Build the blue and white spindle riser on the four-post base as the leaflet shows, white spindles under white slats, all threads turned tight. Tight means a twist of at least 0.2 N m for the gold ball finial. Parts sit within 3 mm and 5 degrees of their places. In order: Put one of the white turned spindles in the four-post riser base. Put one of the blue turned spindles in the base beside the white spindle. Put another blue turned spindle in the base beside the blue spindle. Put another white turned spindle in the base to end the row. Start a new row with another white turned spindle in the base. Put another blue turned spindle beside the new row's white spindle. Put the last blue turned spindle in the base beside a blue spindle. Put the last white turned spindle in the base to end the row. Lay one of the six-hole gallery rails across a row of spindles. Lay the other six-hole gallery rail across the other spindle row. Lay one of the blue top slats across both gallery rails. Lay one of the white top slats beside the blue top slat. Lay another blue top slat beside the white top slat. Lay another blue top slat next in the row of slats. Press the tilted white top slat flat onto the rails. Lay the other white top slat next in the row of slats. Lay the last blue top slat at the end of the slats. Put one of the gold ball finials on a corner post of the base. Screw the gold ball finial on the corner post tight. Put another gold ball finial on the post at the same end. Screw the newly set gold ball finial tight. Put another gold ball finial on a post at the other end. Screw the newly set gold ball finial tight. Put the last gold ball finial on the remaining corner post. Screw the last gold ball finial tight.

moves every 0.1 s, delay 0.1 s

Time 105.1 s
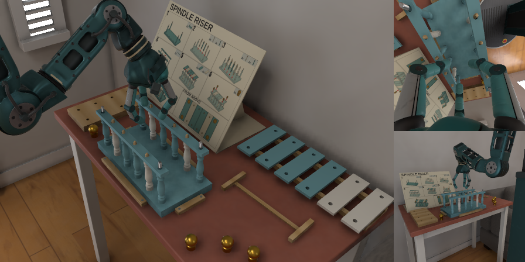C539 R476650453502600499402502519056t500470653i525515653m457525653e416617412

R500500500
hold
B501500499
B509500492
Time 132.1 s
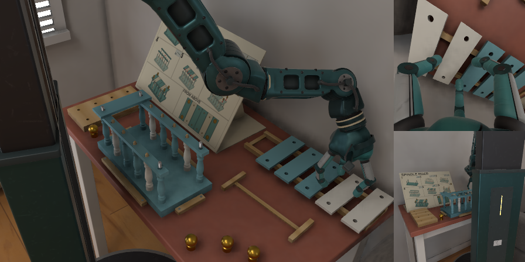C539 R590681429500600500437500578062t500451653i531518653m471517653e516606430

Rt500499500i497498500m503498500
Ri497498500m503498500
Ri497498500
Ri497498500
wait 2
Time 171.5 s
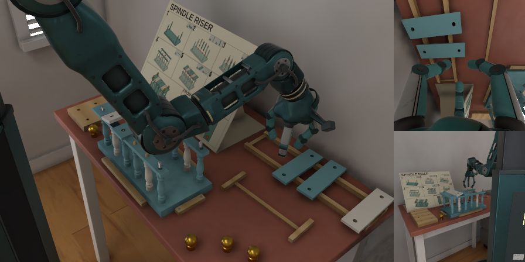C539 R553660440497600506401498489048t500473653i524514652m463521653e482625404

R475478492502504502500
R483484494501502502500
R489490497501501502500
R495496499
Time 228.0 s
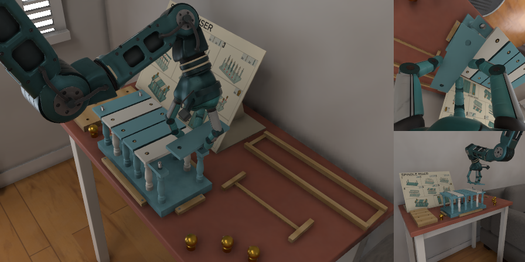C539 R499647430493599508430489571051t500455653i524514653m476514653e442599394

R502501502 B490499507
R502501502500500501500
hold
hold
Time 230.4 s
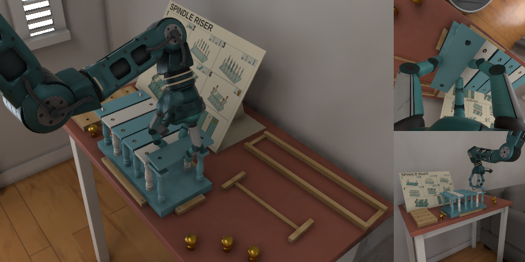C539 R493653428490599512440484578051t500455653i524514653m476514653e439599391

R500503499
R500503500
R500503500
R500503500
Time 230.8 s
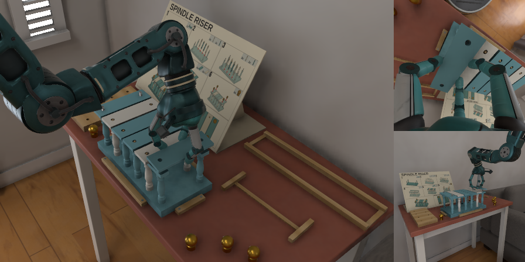C539 R493654428489599512440484578051t500455653i524514653m476514653e440599391

hold
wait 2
R500500500
R500501500
R500503500
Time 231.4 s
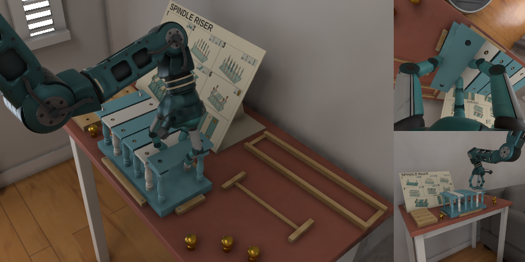C539 R493655428489599512440484578051t500455653i524514653m476514653e440599391

R499503500
R499503499
R500502499
R500501500
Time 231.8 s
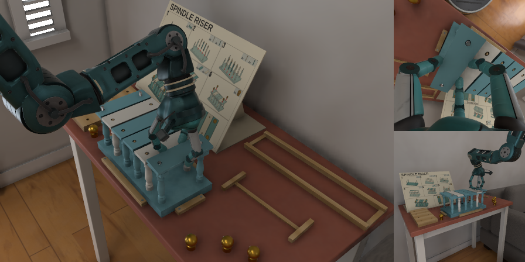C539 R493656428489599512440484578051t500455653i525514653m475514653e439599390

hold
hold
hold
hold
hold
hold
hold
hold
hold
hold
hold
Rm503498499
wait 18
Rt500492500i501501499m499500500
Rt500491500
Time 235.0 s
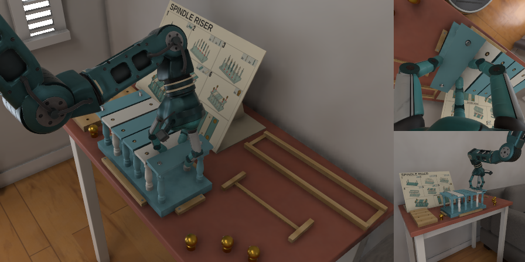C539 R493656428489599512440484578052t500454653i525514653m475514653e439599390

Rt500491500
Rt500496500
Rt500501500
Rt500503500
hold
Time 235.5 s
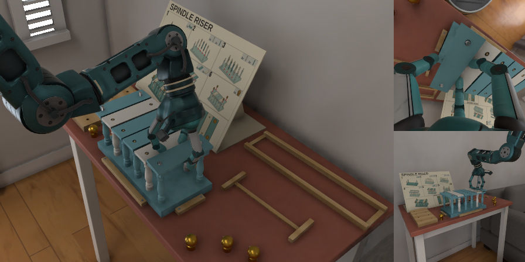C539 R493656428489599512440484578057t500448653i526515652m475514653e439599390

hold
Rt500501500
hold
Ri501500499
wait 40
R501496499
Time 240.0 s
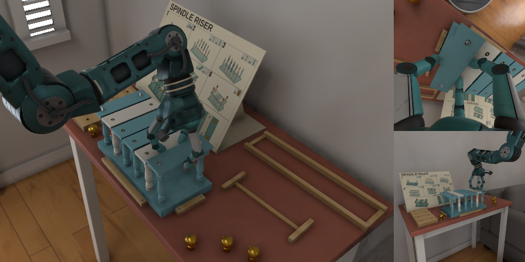C539 R493656428489599512440484578057t500449653i527515651m475515653e439599390

R502492498
R506492493
R509494489
R510498487
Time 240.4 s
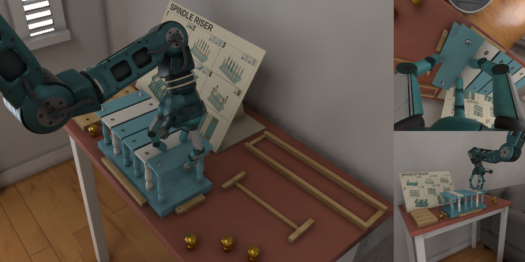C539 R494653426489599512440484578057t500449653i527515651m474515653e440599390

R510501488
R506503493
R502504498
R501503501
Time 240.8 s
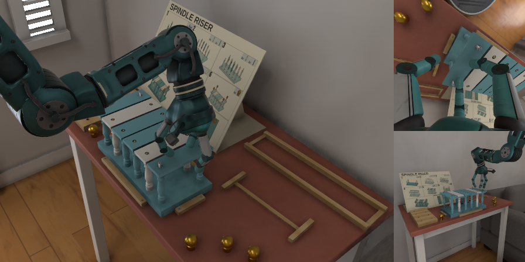C539 R497654422489599512440484578057t500449653i527515651m474515653e441599389

R501502501
R500503501
R500504500
R499504499
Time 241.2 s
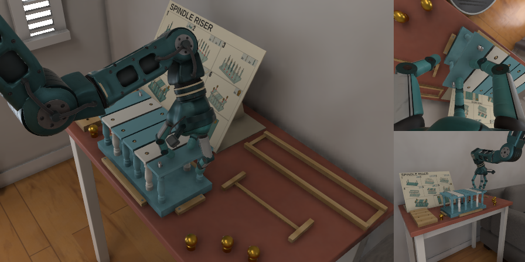C539 R498655422489599512440484578057t500449653i527515651m474515653e441599389

R499504499
R499500499
R499496499m499500500
R500492500
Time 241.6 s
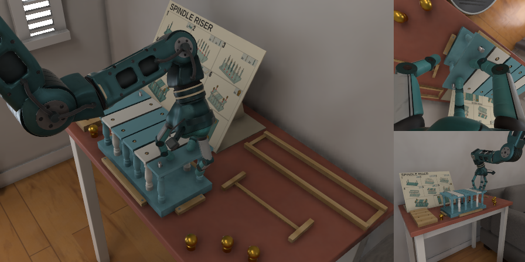C539 R497656422489599512440484578057t500449653i527515651m475515653e441599389

R501490500
hold
R500498500
hold
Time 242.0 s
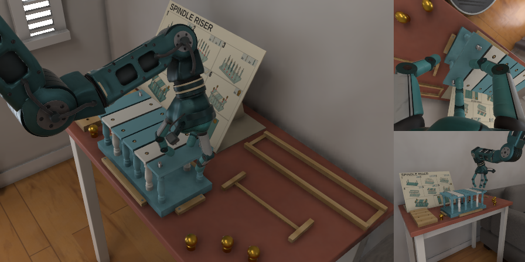C539 R498653422489599512440484578058t500449653i527515651m474515653e441599389

hold
Ri498499501m501500500
hold
Ri499499501
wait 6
R500503500
R499506501
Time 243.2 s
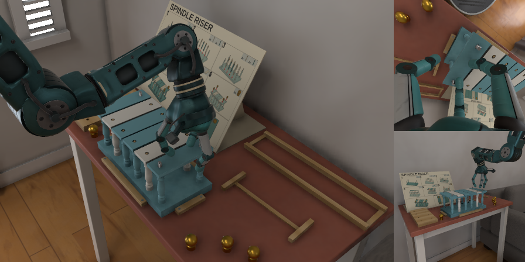C539 R498653422489599512440484578056t500449653i525515652m475515653e441599389

R499507501
R500507500
R501505500
R501502501
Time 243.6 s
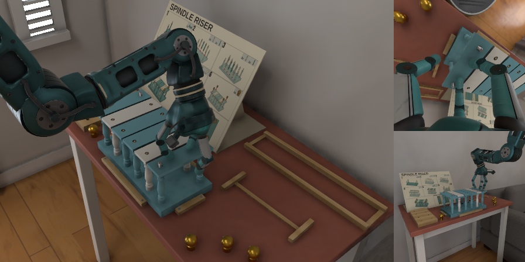C539 R497656422489599512440484578056t500449653i525515652m475515653e441599389

R500501501
R499501500
R499498499m499501500
R499495499m498501500
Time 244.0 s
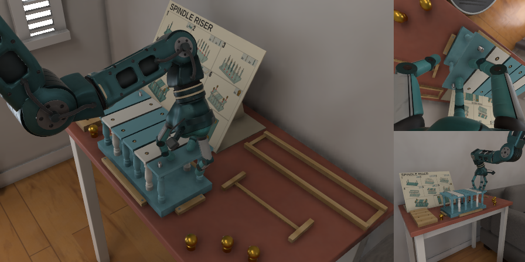C539 R497656422489599512440484578056t500449653i525515652m475514652e441599389

R500491500m499501500
R500490500
Rm501500500
R500498500
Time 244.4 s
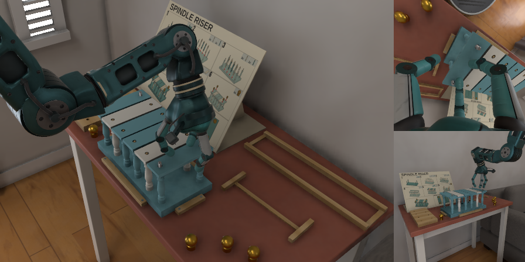C539 R497653422489599512440484578057t500449653i525515652m474515652e441599389

hold
hold
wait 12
R498500503498500498500t500506500i495497500m505497500
R496500505495500495500t500511500i491495500m509495500
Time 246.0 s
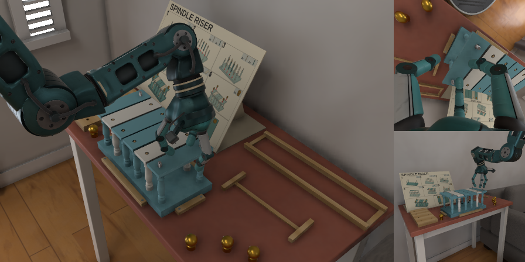C539 R497652422490599511440486578054t500450653i525514652m475514652e441599389

R494501507492500493500t500512500i494497500m509495500
R493501508492500493500t500513500i495497500m504497500
R496500506495500495500t500513500i497498500m503498500
R498500503498500498500t500513500
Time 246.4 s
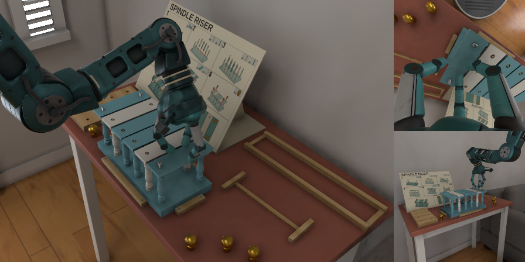C539 R495653425500600501439499579032t500467653i517510653m483510653e438599392

Rt500513500
Rt500502499i497498499m503499499
Rt500504498i493496497m506496497
Rt500505500i501500500m499500500
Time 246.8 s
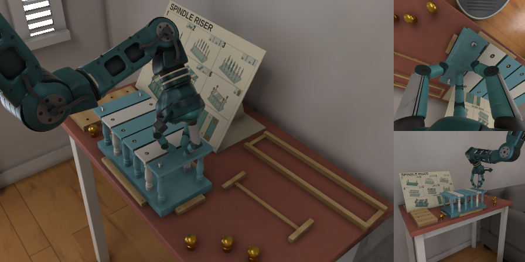C539 R495653425500600500439499579021t500476652i514508652m486508652e438599392

Rt500505499i498499499m502499499
Rt500505498i497498498m504498498
Rt500499500i502501501m498501501
Rt500500502
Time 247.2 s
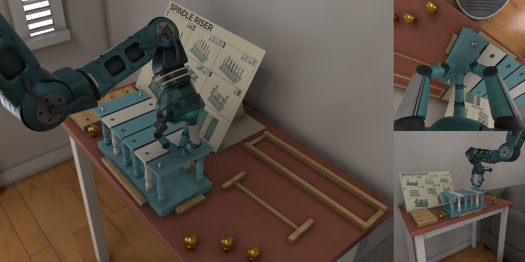C539 R495653425500600501439499579013t500482651i511507650m489507650e438599392

Rt500500502
hold
R500500500
hold
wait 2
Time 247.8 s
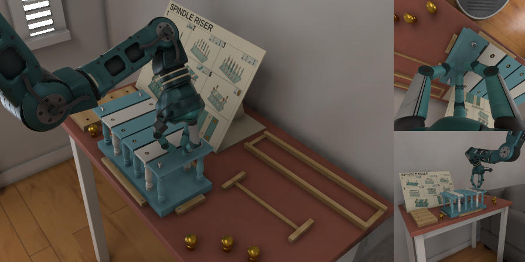C539 R495653425500600501439499579019t500482653i515509652m485509652e438599392

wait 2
R500502500
R500505500
R500506500
R500506500
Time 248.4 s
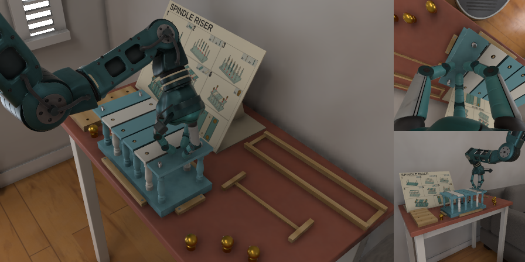C539 R495654425500600500439499579019t500482653i515509652m485509652e438599392

R500504500
R500502500
hold
R501500501
R500500500
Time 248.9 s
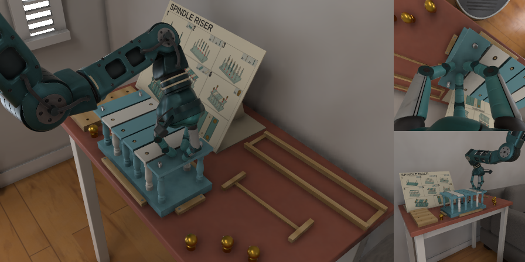C539 R495656425500600500439499579019t500482653i515509652m485509652e438599392

hold
R499499499
R499497500
R500491500
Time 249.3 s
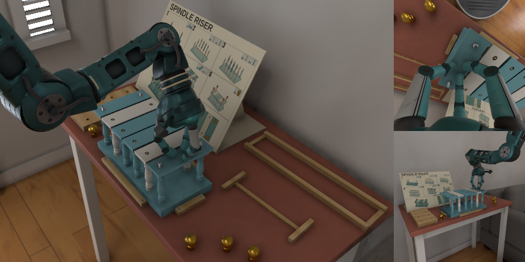C539 R495655425500600501439499579019t500482653i515509652m485509652e438599392

R500486500
R500486500
R500490500
hold
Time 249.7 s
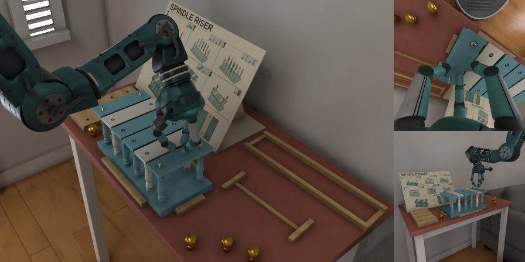C539 R495650425500600501439499579019t500482653i515509652m485509652e438599392

R500499500
hold
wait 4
R500502500
R500505500499500500500
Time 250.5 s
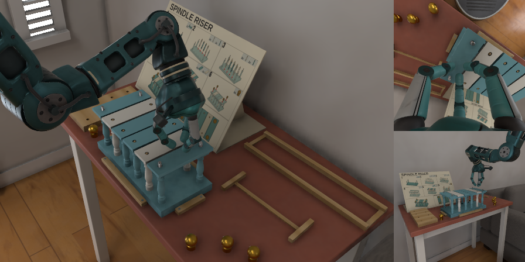C539 R495650425500600501439499579019t500482653i515509652m485509652e438599392

R500508500
R500508500
R500508500
R500507500
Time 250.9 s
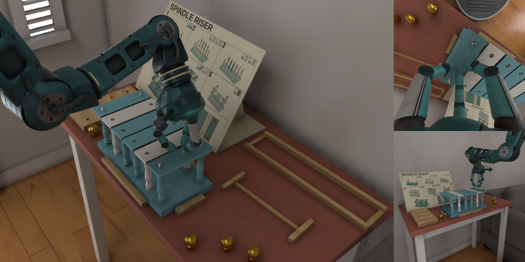C539 R495653425500600500439500579019t500482653i515509652m485509652e438599392

R500506500
R500505500
R500503500
hold
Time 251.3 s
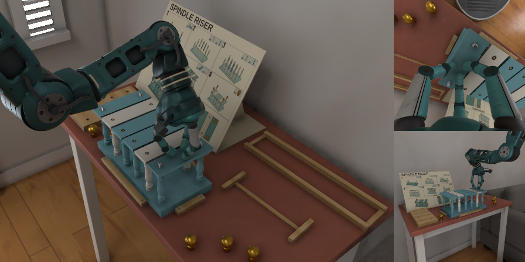C539 R495655425500600500439500579019t500482653i515509652m485509652e438599392

R501501499
hold
R500500500
R499500501
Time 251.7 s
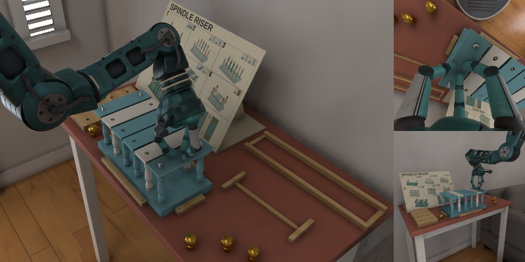C539 R495656425500600500439500579019t500482653i515509652m485509652e438599392

R499499501
R499496500
R500490500
R500486500
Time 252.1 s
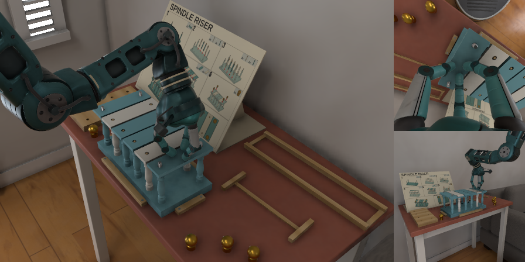C539 R495654425500600500439500579019t500482653i515509652m485509652e438599392

R500487500
R500490500
hold
hold
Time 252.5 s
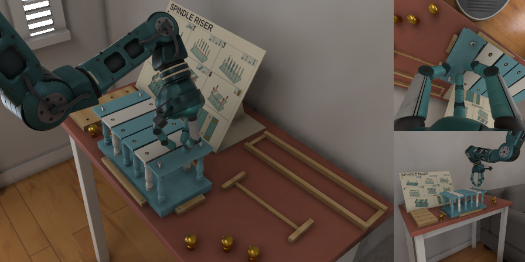C539 R495649425500600500439500579019t500482653i515509652m485509652e438599392

R500500500
hold
R499500500501500499500t500498500i503502500m497501500
R496499503504503495500t500492500i508504500m493504500
R491499506509508492500t500487500i511507500m489507500
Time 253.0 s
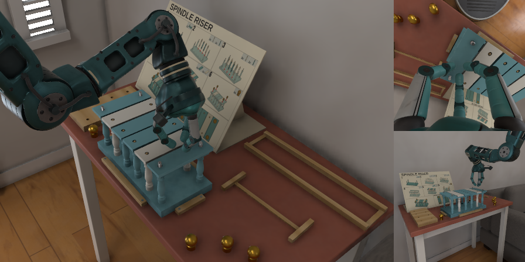C539 R495649425501600501439500580022t500481653i517510652m484509652e437600391

R483499512515515489500
R476499518521522489500
R470499524527528492500
R466498529531531498500
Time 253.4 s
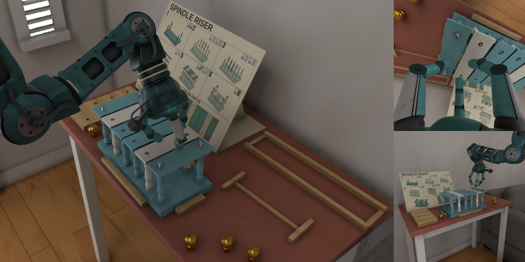C539 R487649432520595523461486591045t500469653i526515652m474515652e427603383

R464498531531532505500
R463498532530531511500
R463498533527530515500
R464497533524529518500
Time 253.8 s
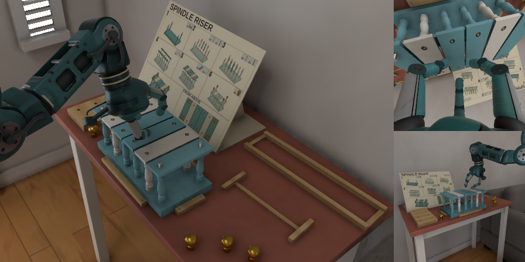C539 R472647446530581551507445583046t500469653i527516652m473516652e421604376

R464497534519528520500
R463497534514529521500
R463497535508530520500
R464496536503531520500
